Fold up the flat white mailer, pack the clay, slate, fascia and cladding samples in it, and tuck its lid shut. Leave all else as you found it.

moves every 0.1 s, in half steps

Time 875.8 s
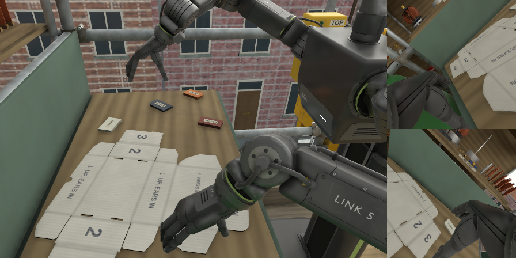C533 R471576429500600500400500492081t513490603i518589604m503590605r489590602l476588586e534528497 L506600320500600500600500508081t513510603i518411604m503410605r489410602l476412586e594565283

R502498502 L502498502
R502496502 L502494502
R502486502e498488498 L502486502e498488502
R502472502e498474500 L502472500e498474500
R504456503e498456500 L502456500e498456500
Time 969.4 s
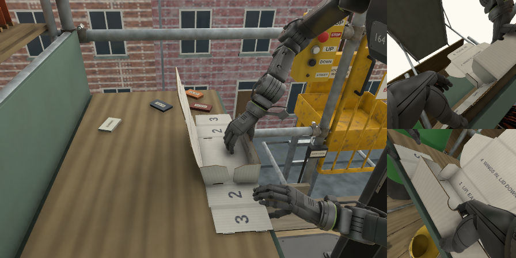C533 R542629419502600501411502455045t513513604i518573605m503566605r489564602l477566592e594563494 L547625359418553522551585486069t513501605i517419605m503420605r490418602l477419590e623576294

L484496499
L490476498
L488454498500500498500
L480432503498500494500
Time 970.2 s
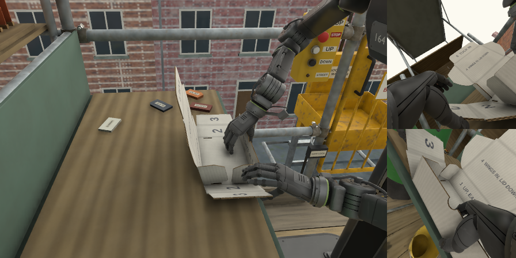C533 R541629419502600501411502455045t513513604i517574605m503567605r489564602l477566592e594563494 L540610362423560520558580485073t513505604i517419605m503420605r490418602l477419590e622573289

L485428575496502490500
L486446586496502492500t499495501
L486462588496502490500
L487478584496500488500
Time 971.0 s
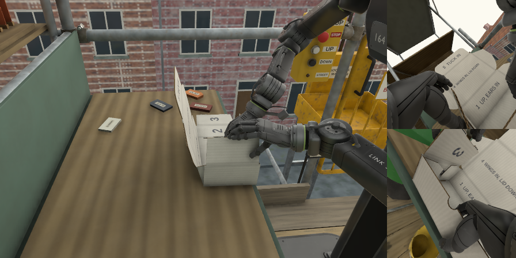C533 R541629419502600501411502455046t513513604i517574605m503567605r489564602l477566592e594563494 L535600386434574517571568482069t508501604i517419605m503420605r490418602l477419590e612581305

L487528529489500464500t506498501
L485532523490500458500t509499501
L485530517488500451500t511500501
L486524511488500449500t511501500
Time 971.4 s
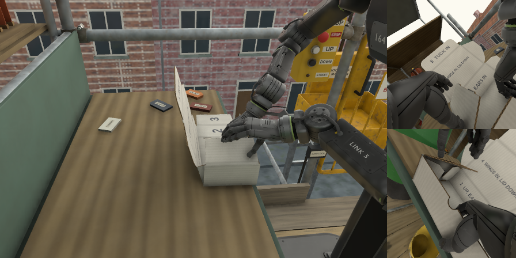C533 R541629419502600501411502455046t513513604i517574605m503567605r489564602l477566592e594563494 L533604390453588512585548478067t506499605i517419605m503420605r490418602l477419590e605581310

L488524509488500449500t513502500
L492518508491500464500t514503500
Lt516503500
Lt517503500
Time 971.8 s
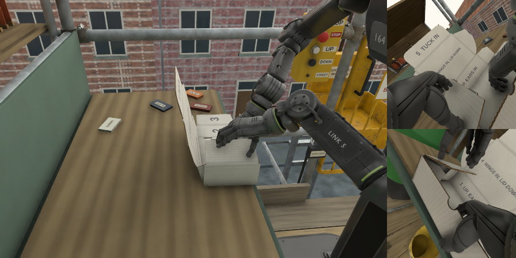C533 R541629419502600501411502455045t513513604i517574605m503567604r489564602l477566592e594563494 L532606390474596507593527475067t506499604i517419605m503420605r490418602l477419590e597579313

Lt518503500
Lt518503500
Lt517503500
hold
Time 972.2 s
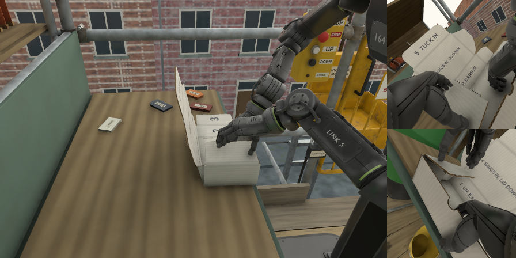C533 R541629419502600501411502455045t513513604i517574605m503567604r489564602l477566592e594563494 L532606391476597506593525474070t516502604i517419605m503420605r490418602l477419590e597579313

hold
hold
hold
Lt502500500
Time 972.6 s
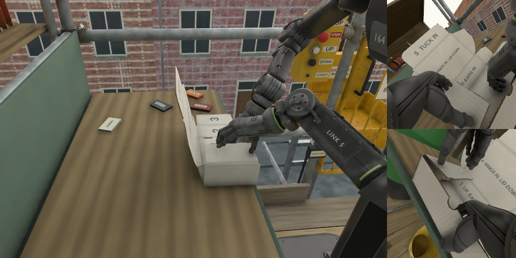C533 R541629419502600501411502455045t513513604i517574605m503567604r489564602l477566592e594563494 L532607391476597507593525475072t524504604i517419605m503420605r490418602l477419590e597579314

L500504492t500499500
L505504470500498500500t498499500e505492472
Rt500496501m500503501r500506500l500503500 L510506440t496499500e514486445
Rt500500501m500499501r500499500l500499500 L514508406500498504500t494500500
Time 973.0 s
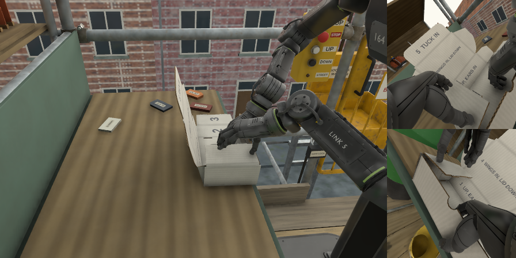C533 R541629419502600501411502455047t513512604i517574605m503567604r489566602l477567592e594563494 L533607388476597507594525475070t524502604i517419605m503420605r490418602l477419590e598578310

Rt500501500l500499500 L515512385502498512500t493501500
L515516383505498522500t492501500
Rr500499500 L518522395509498534500t491500500
L519528429512498549500
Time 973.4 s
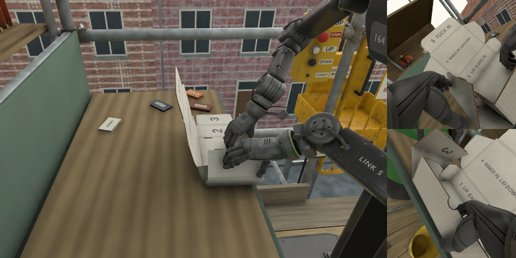C533 R541629419502600501411502455045t513512605i517574605m503567605r489564602l476566592e594563494 L535608372469595508592532476071t516503604i517419605m503420605r490418602l477419590e608574295

L522532463516500559500t498499500e611516489
L522536493515500565500e607532524
L523538515516502561500
L518526545510504540500
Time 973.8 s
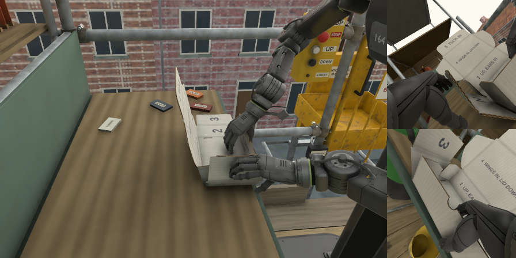C533 R541629419502600501411502455045t513512604i517574605m503567605r489564602l476566592e594563494 L536612366441579515577561481070t512502604i517419605m503420605r490418602l477419590e625578296

L509510570503506518500
L497490580496508492500i501501500
L487480576491514474500
L484482559486522459500
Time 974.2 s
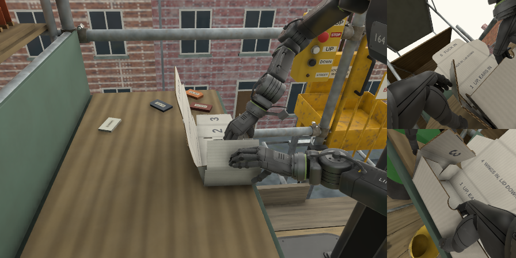C533 R541629419502600501411502455045t513512604i517574605m503567605r489564602l476566592e594563494 L536613378436575518572566479070t512502604i518420605m503420605r490418602l477419590e625583305

L486492543482532453500
L495498528483546465500
L501498518491560480500
L508498512498568492500
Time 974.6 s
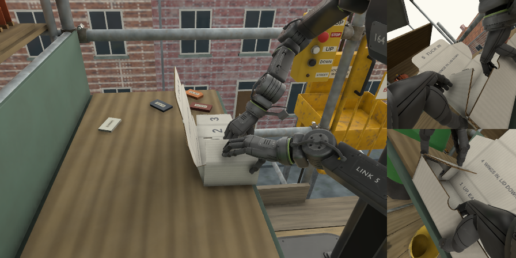C533 R541629419502600501411502455045t513512604i517574605m503566605r489564602l476566592e594563494 L535612384457587523576548457070t512502604i518419605m503420605r490418602l477419590e609577299

L508496510502568498500
L506498508502566500500
L504498506502560500500
L502498502502542500500
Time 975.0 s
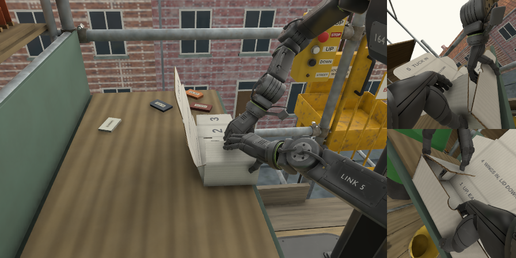C533 R541629419502600501411502455045t513512604i517574605m503566605r489564602l476566592e594563494 L536612387469587537555549432070t512502604i518419605m503420605r490418602l477419590e595565291

hold
Li500501501
hold
Li500502501
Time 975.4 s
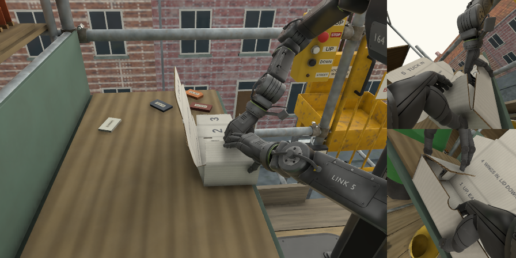C533 R541629419502600501411502455045t513512604i517574605m503567605r489564602l476566592e594563494 L536612387473587541548549427070t512502604i517419606m503419605r490418602l477419590e591561289

hold
L496504504492502496500t500493500i500504500m500505500r500507500l500505502
L488510510479506487500t500488500i500510499m500511500r500512500l500511502
L483516513463514478500t500487500m500512500r500513500l500512502
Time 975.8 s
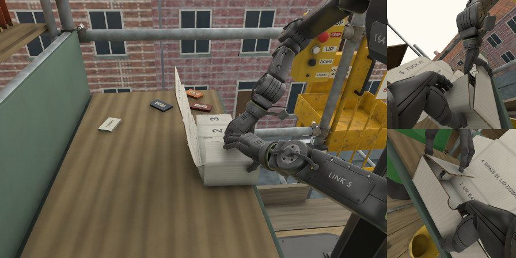C533 R541629419502600501411502455045t513512604i517574605m503567605r489564602l476566592e594563494 L536612387475589538548545425063t512499604i517423606m503423605r490425602l477425592e587558290

L485524515451522472500t500500501i500510500m500512500r500513500l500511500e341356568
L486528509445526474500i500511500m500512500r500512500l500509500e348344590
L488530502449524482500i500512500m501512500r500505500l500504500e378360601
L490530496454522488500t501492501i500499500m501498500r500498501l500498500e412388600
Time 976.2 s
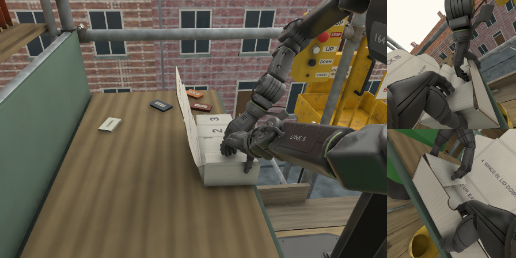C533 R541629419502600501411502455045t513512604i517574605m503567605r489564602l476566592e594563494 L534615389491598516542518411053t512502605i517437605m503435605r490439601l477437592e564536301

L494536492458520492500t501483500i500500499m500498500
Rt499496500m500503500r500507500l500507500 L494542488462520494500t501476499i500503499m500500501
Ri500497500 L492546488466518497500t501477498i500507499e467460583
Ri500496500m501502500 L493550486472516499500t501478497i500509499m500504501r500499502l500501500
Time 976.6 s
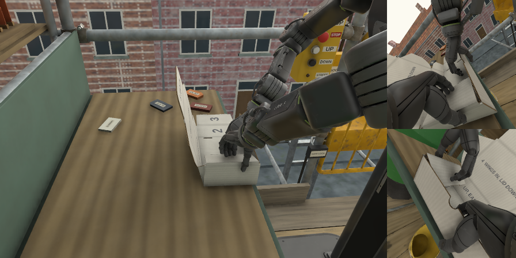C533 R542629419502600501411502455050t513510604i517574605m503570605r489569602l476572592e594563494 L534615389492600499531501405049t514495605i517433604m503434603r490438601l477434592e556523313

Rt500498500m501502501 L493554484476512501500t500478497i500511499r500500501l500502500
R492504500500500498500i500494501 L492504500502498498500i500511500
hold
R492504498i500495501
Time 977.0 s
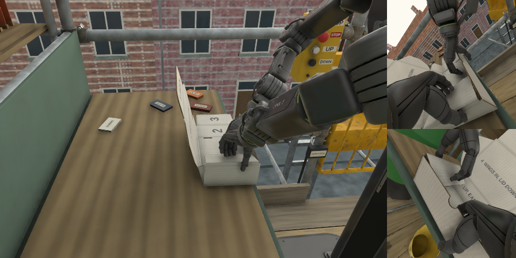C533 R542629419502600501411502455050t513508604i518571605m504570605r489571602l476573592e594563494 L534615389490599498527501404048t516494605i517433604m503434603r490437602l477436592e556524312

Ri500497500m500501501
hold
Ri501500500 L500506502
Ri500501500
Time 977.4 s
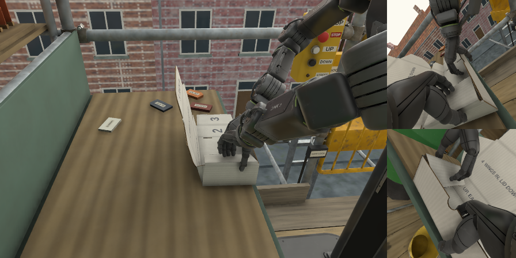C533 R541629419502600501411502455049t513508604i518568605m504571605r489571602l476573592e593563494 L533615388491600500529502404047t515494605i518435605m503434604r490437602l477436592e556524312

Rt500499500i500504500m499500500
Rt500492500i500513498m499505499r500502500
Rt499479497i500526494m499514498r500512499l500505498
Rt498470491i500533489m500530492r500526494l500513495
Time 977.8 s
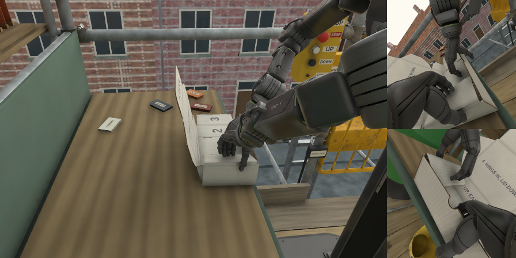C533 R541629419502600501411502455066t512500604i518581604m503574604r489574602l476574592e594563494 L533615388491600499529502404047t515494605i518435605m503434604r490437602l477436592e556523312

Rt500471487i500529486m500533489r500529491l498526485
R502502500500500500500t499480488r500526488l498525482
Rt502490492m500513492r500514492
Rt501495495r500509494
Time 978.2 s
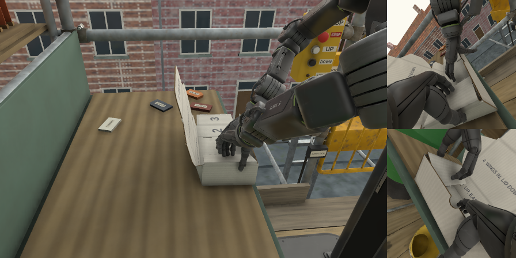C533 R541630419502600501411502455081t512469591i518609590m503609592r489608590l475602574e594563494 L532615388491600499529502404047t515493605i517435605m503434604r490437602l477436592e556523312

Rt501498497l500504496
R500490504496506502500t500500499l500503496
R495466514486518505500
R493448532476530509500
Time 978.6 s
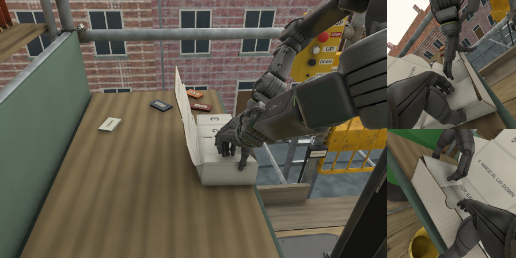C533 R541627420500600497408499460081t513469589i518610590m503611591r489611588l474605570e595562495 L532615388491600499529502404047t515493605i517435605m503434604r490437602l477436592e556523312

R489446562470536511500l500501499
R486456590467538513500
R485472611467536515500
R483482619469534515500
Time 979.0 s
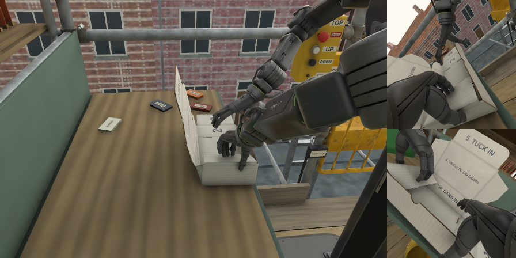C533 R538620434491597479403487482081t513469589i518610590m503611591r489611588l474606569e603553504 L532615388491600499529502404047t514493605i517435605m503434604r490437602l477436592e556523312

R477488617469532517500
R466488599471530519500e547470522
R453490568477526519500
R440490536483520517500
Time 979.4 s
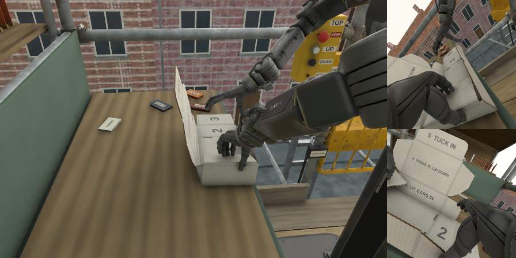C533 R532618449477592467403476500081t513469589i518610590m503611591r489611588l474606569e611547509 L532615388491600499529502404047t514493605i517435605m503434604r490437602l477436592e556523312

R434494509489516514500
R432498493494510504500
R439508485496502490500
R451516482499492474500
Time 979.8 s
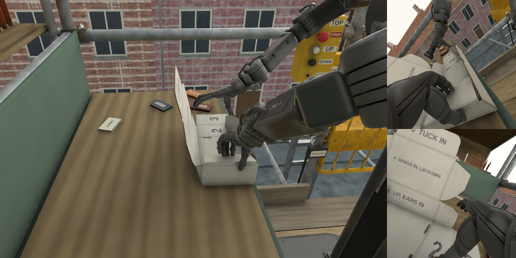C533 R521618448476590464403476506081t513469589i518610590m503611591r489611588l474606569e608552506 L532615388491600499529502404046t514493605i517435605m503434604r490437602l477436592e556523312

R463522480499484464500
R477520485500482462500
R488512494
hold
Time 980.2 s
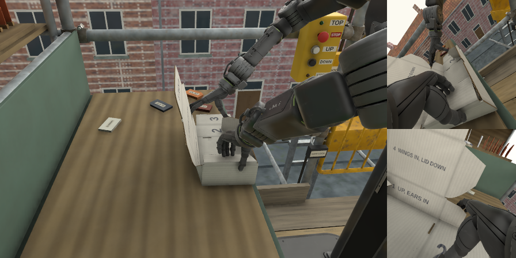C533 R517621446495593463400494498081t512469589i518610590m503611591r489611588l474606569e593547505 L532615388491600499529502404046t515493605i517435605m503434604r490437602l477436592e556523312

R500500500t501500500
R500498500500500498500
hold
hold
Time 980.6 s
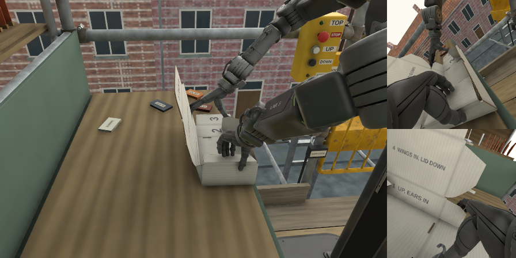C533 R517621446497593463400495497081t513469589i518610590m503611591r489611588l474606569e592546506 L532615388491600499529502404046t514493605i517435605m503434604r490437602l477436592e556523312

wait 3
R502500498
R502500496
hold
hold
Rt501499500
R500500498
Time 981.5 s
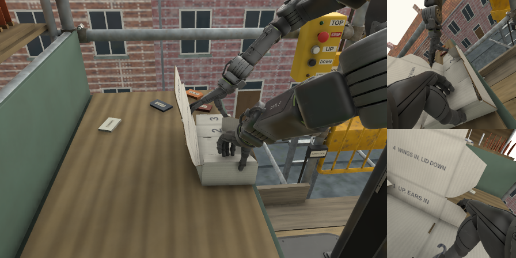C533 R517621446497593463400496497081t512469589i518610590m503611591r489611588l474606569e592546505 L532615388491600499529502404046t514493605i517435605m503434604r490437602l477436592e556523312

hold
Rt501500499
hold
Rt500500499 L502500498500500500500
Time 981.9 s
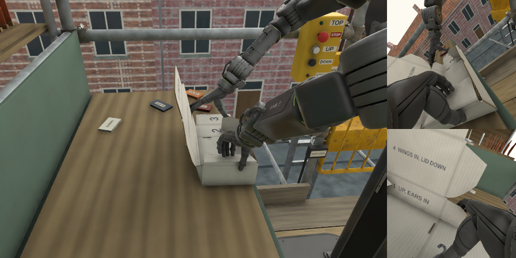C533 R517621446497593463400496497081t513469589i518610590m503611591r489611588l474606569e592546505 L532615388491600499529502404046t514493605i517435605m503434604r490437602l477436592e556523312

hold
L502500500
Lt500477496i500513498m501509499r500504500l500504500
Rt501500500 L502498498500500500500
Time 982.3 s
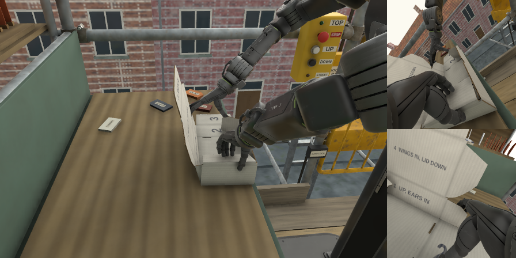C533 R517621446497593463400496497081t512469588i518610590m503611591r489611588l474606569e592546505 L532615388491600500529502404045t514492605i517435605m503433604r490438602l477436592e556524311

hold
Rt501500501
hold
hold
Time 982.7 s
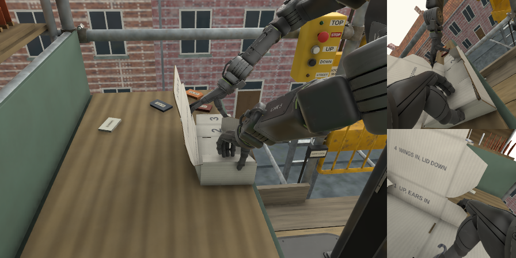C533 R517621446497593463400496497081t512469589i518610590m503611591r489611588l474606569e592546505 L532615388491600501529503404041t513490605i518438605m504437604r490441602l477440592e557524310

R506498500500498494500t500505504i500495504m500495504r500494504l501496505 Lt501480497i500509499m500505500
R512498500500498490500t500510508i500490508m500489508r500489508l502491510 Lt500488499i500503500m500501501r500496500l500496500
R514496503500498490500t500511509i500489509m500488509r500488509l502490510 Lt500497500i500495501m500496501r500491500l500491500
R516496503i500502498m500489508r500489508l501489510 Lt500501500i500492500m500494501r500490500l501492500
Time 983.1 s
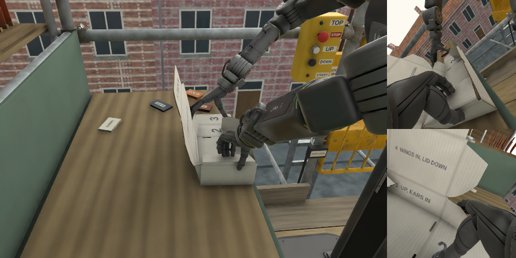C533 R518621446501593463400499496081t512476596i518605595m503601598r489602595l476598578e591544506 L532615388491600501529503404041t513491605i518438605m504436605r490437602l477436592e557524310

R514496503t501505503m500489507r500488507l501490508 Li500492500m500493501l500494500
R514496503t501498499i499492504m500501499r500496502l500497502 Lm499494501l500496500
R514494501t501496496i499489507m500502497 Lt500499500i500499500m499496501
R514492501t501498497m500503497r500503499 L504502500t500498500
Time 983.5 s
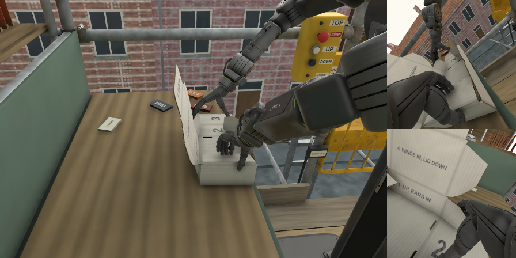C533 R520620447502593463400501496081t512478597i518602596m503597601r489594600l476591584e592542507 L532615388491600500529503404051t512493605i518430605m503429605r490431602l477428592e557524311

R514492499t500505502i500493505m500498501r500498501l500499501 L506502498504500498500t500497500
R514494501 L508502496512502496500t501495500i500502500m500501500r500504500l500504500
R512494500 L510500494520502497500t501490500i500504500m501503500r500505500l500505500
R512494500t501506502i500493503m500496502r500496502l500497502 L510496492524502497500t502486499i500507500m501505499
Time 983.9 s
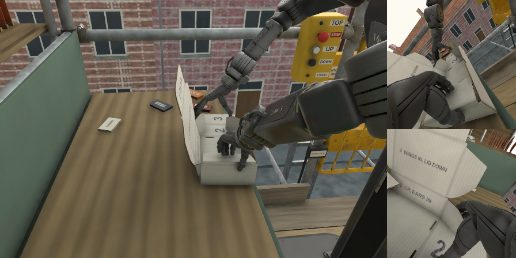C533 R522619447502593463400500496081t512481598i517599599m503595601r489592601l476590584e593541508 L532615388492600505529507404049t512492605i518432605m503428606r490434602l477432592e558525308

R510496498t501506502i500494503m500495502r500496501l500497502 L508492492526502497500i500505500
R508496498t501507503i501495503l500497502 L506492492526502497500t502490499i500504500m500504500r500503500l500503500
R506498498t501507503i501495503m500496502r500497500 L504492494t501494499m500504500r500505500l500505500
Rt501508503i501494503m500496502r500497500l500498501 L504496496510500498500t500496500m500503500
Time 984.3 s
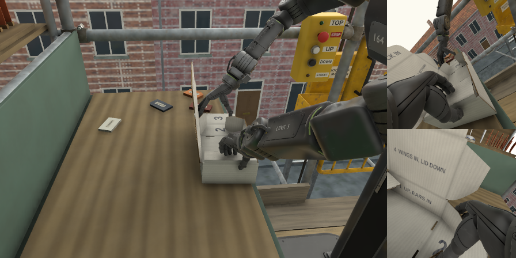C533 R523619447502593463400501496081t511488601i517594602m503590604r489588602l476587587e594541509 L533614387494598518528519406037t513485604i518437605m504433605r490437602l477436592e561528303

Rt501509502i501493503m500495502r500497500l500498501 Lt500498500i500500499
Rt501511502i501492503m500494501r500495500l500496502 L502498498502500500500t500499500i500499500r500501500
Rt501511502i500492503m500494501 Lt500499500i500498500m500499500
Rt501510502i500493502r500497500
